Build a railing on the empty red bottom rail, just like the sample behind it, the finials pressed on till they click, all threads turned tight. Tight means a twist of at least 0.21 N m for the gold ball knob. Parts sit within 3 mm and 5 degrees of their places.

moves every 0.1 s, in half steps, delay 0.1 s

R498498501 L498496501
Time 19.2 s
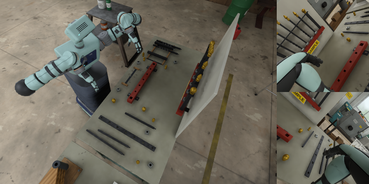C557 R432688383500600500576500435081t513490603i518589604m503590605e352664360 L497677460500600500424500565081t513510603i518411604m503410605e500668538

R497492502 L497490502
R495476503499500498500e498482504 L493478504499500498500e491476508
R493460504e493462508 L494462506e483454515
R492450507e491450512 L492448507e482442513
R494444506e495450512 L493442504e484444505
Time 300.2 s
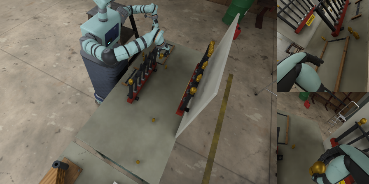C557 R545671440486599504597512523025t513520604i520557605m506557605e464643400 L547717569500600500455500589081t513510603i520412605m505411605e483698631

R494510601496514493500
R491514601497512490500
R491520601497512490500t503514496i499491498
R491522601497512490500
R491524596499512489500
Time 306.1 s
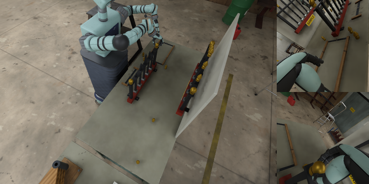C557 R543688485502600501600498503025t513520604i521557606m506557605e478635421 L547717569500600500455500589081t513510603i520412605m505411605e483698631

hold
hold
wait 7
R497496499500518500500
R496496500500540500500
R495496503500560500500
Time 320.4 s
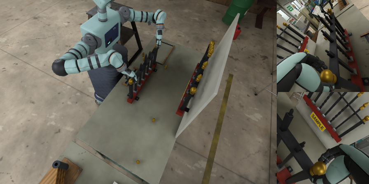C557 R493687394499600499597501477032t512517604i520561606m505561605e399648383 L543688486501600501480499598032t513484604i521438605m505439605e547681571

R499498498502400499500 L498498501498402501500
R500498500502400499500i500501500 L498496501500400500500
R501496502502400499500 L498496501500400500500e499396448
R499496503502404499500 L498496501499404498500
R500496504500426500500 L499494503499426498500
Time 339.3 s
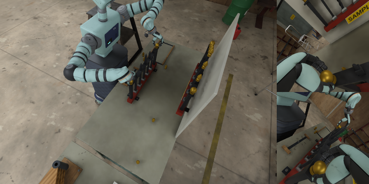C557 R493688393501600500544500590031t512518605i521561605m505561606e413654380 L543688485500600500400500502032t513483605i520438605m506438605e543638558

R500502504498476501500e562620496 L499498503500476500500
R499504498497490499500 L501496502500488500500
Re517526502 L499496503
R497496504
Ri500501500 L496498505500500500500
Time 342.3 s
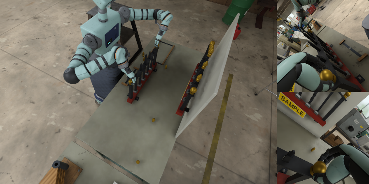C557 R493689393500600501560501420025t512521604i521558605m505558605e411660379 L544688486500600500547500588025t514479605i520442606m505442605e547674572

R499492503498588501500t503516496e572434515 L496496502500588500500
R499490503498574501500e555420522 L496496502500574500500
R496490502498544501500 L496496502503544501500t499483495
R496490502498516501500 L496496502502516499500
hold
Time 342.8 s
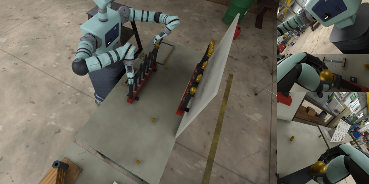C557 R494688393500600500502500400025t512521604i521558605m505558605e426645382 L544688486500600500590500544025t514479605i520442606m505442605e549673558

L496496502500500500500
Rt502512497i499494499m500494498 Lt499487497i499506498m500507498
Rt501504499i500498499m500498499 Lt500496499i500502499m500502499
R497492504500494500500t500499500i500501500m500501500e496496500 L496496502500494500500t500501500i500499500m500499500
R497492504500472500500t500499500i500501500m500501500e479506495 L496496502500472500500t500501500i500499500m500499500
R497492504500448500500t500498500i500502500m500502500e462526489 L497496504500448500500t500501500i500498500m500498500
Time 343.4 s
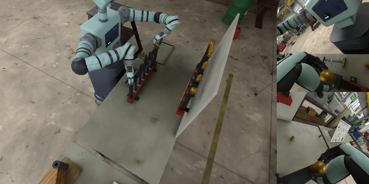C557 R494688393500600500507500400028t513519605i521560605m505560606e426644383 L544688485500600500588500547028t514482605i521441605m506441606e549673558

R497496504502426499500t500498500i500502500m500502500e442542486 L497498504500424500500t500501500i500497500m500497500
R496500502502408499500 L496498502500408500500t500502500m500497500
R498498501500400500500 L498496501500402500500m500499500
R498496501499398498500t500499500 L498496501497400499500e490484553
R498496501501400497500 L499498503497400499500
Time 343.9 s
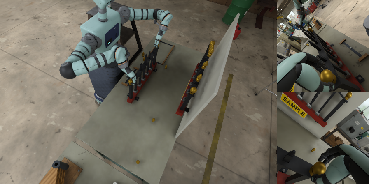C557 R493688393499600500576501434032t513517605i521562605m505562606e409651381 L543688486500600501528499596033t513483605i521438606m506438606e547673572

R498496501502400499500i499500500 L499498503500400500500t500499500
R500498500502400499500 L498496501500400500500
R500498500504400498500 L498496501497400499500e501446481
R500498500504400498500m500500499 L498496501497400499500t499500500
R500498500502400499500 L498496501500400500500i499500500
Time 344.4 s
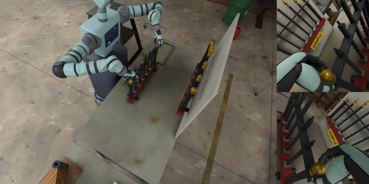C557 R493687393499600499597501524033t513517605i520562605m505562606e398652382 L543688486500600500437500578032t513483605i521438606m506438606e546661576

R499498503503400501500 L498496501500400500500
R497496504503404501500 L498496501502404499500
R500496504500428500500 L499494503502428499500
R500496504498452501500 L498494505502454499500
R498496508499464503500e542522498 L497496506500464500500
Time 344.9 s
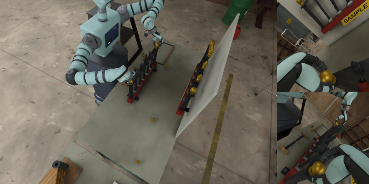C557 R494688393501600500549500587033t513517605i520562605m505562605e413662379 L543688485500600500400500508032t513483605i520438605m506438606e544640560

R499494510499470503500e556560499 L497496504500466500500
R500496504500482500500e551578502 L499496503502476499500
R499500498 L498496501502490499500
hold
hold
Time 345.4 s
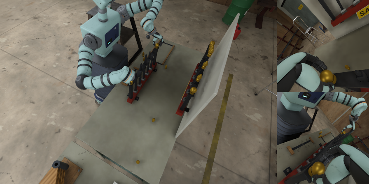C557 R493688393501600500533500594033t513517605i520562605m505562605e423674379 L543688485500600501401500487032t513483605i520438605m506438606e541633553

hold
hold
hold
L499498503
hold
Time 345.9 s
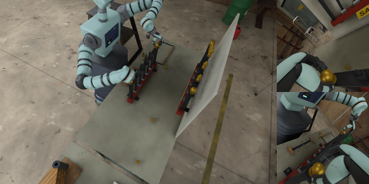C557 R493687393500600500533500594033t513517605i520562605m505562605e423673379 L543688485500600501401500487032t513483605i520438606m506438606e541633553

hold
Rt500504500i500497500m500497500 Lt500496500i500504500m500504500
R499498503500502500500t500506500i500495500m500496500 L498498505498502501500t500494500i500506500m500506500
R499498503500504500500i500495500m500496500 L499498503498504501500m500506500
R500496504500508500500t500499500i500499500m500496500 L499498503500508500500t500497499i500502499m500502499
R499498503500530500500t500505499i500498500m500499500e484512500 L499498503500530500500t501490498i500504499m500504498
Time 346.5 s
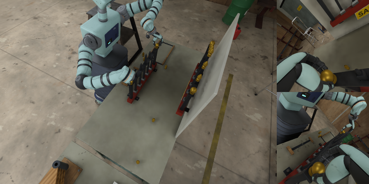C557 R493687393500600500536500593027t512519605i520559606m505558605e422674378 L543688486500600500400500491027t513481605i520441606m505441606e541634554

R497498504498554501500t501512497i499495499m500497499 L499498503500556500500t501484495i499507498m500507497
R497498504498576501500t502518495i499492498m500495498 L497498504500576500500t501483495i499509498e526582561
R497498504500590500500m500494498 L497498504498592501500t501483495m500509497
R499498503499596498500t504517496i499491498m500492498e434482504 L500498504498598501500i499510498
R499498503499598498500 L500498504500598500500t500484496
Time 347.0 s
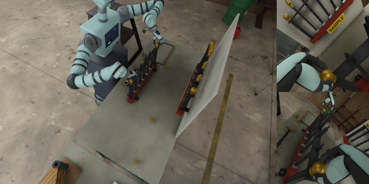C557 R493688393499600500585501553024t511521604i520558605m506558605e411673378 L543688486499600501415499553025t513479604i520441605m506441605e546650567

R499498503499598498500 L499498503499598498500
R496500502500596500500m499493497 L499500503498600501500e497572529
R496500502502596499500 L501500502498600501500
R499502503500598500500 L501500502498598501500
R499502503500598500500 L500500500498598501500
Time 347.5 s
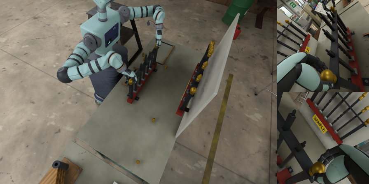C557 R493688393499600500593501464024t512521604i520558606m505558605e401661380 L543688486501600500493500600025t513479605i520442606m506441605e546669578

R500502500500600500500 L500500500500598500500e510532447
R500502500498600501500 L500498500500598500500
R499502503498596501500 L500498500501598502500
R499502503498586501500 L498500501500590500500
R498500501496572502500e560432522 L497498499500574500500
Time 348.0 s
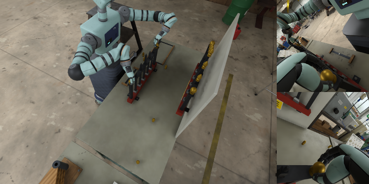C557 R494688394501600501528501404024t512521604i520558606m505558605e419654380 L544688486500600499575501566025t513479605i520442606m506441605e548675565

R498500501496544502500 L497498499502544499500
Rt505517495i498491497
R496500502501502502500 L496498502
hold
hold
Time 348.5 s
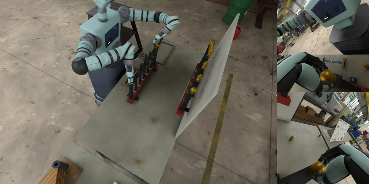C557 R493688394500600500501500400024t513522604i520558605m505558605e427644383 L543688486500600500590500543025t513479605i520442606m506441605e549672558

R499498503500500500500
hold
R498498501
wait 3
Rt502516496i499490498m500493498 Lt502483495m499508497
hold
Rt502515496 Lt502484496i499508498
Rt501507498i500495499m500497499 Lt501492498i499504499m500504499
R498500501500498500500t501500500i500500499m500501500 L499498503500498500500t500501500i500499500m501500500
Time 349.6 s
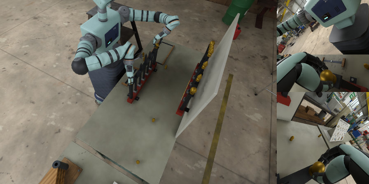C557 R493688393500600500501500400024t513521605i520558605m505558605e426644383 L543688486500600500590500543025t513479605i520442606m505442605e549672558

R498502501498482501500t500499500i500501500e490502499 L499498503500482500500m501499500
R499502503498458501500t500499500i499502500m500502500 L498498501500458500500t500501500i500498500m500498500
R499500503501434502500t500499500i500502500m500503500 L499498503500434500500t500502500i500498500m500498500
R498498501502414499500i500502500 L497498504500414500500i500497500m500498500
R496498502502402499500t500499500i500501500 L496498502500402500500t501502500m500498500
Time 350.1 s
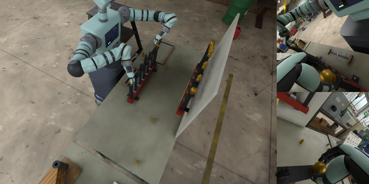C557 R494688394499600501538501408030t514519605i520561605m505561605e420647381 L544688486500600501567499574031t512482605i520439606m506438606e548674564

R496496500499398498500m500499500 L496496502497400499500i500499500
R497496499501398497500t499498500m500499500 L498496501497400499500m500501500e490478549
R498496501501398497500t499499500 L498498501498400501500i500501500
R500496500501400497500m501500500 L500498500500400500500
R501496497501400497500e492518498 L500498500500402500500
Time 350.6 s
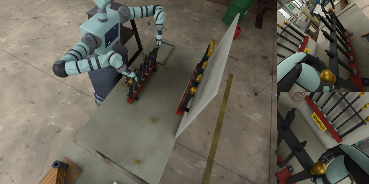C557 R493689394499600500598501479032t513517605i520562605m505561605e400651382 L543688486500600501478499598033t513483605i520438606m506438606e546668578

R499496498502400499500 L498498501499402498500e503444469
R500498500502400499500 L498498501499400498500
R501498502502400499500 L498496501500398500500
R499498503502400499500 L498496501500400500500
R497498504500418500500 L499496503501418497500
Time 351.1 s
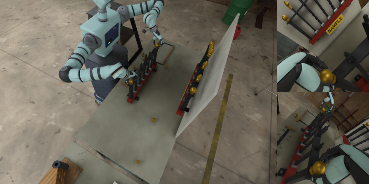C557 R493689393500600500574500567032t513517605i520562605m506561605e405659380 L543689485499600500408499539032t513483605i520438606m506439606e546650568

R497498504500444500500 L497494504501444497500
R498496505498460501500 L496494505500462500500
R499494507498466501500m499501500e538516500 L498496505500466500500
R499496507498472501500e550558500 L499498503500470500500
R499500503498484501500e539562501 L498498501500484500500
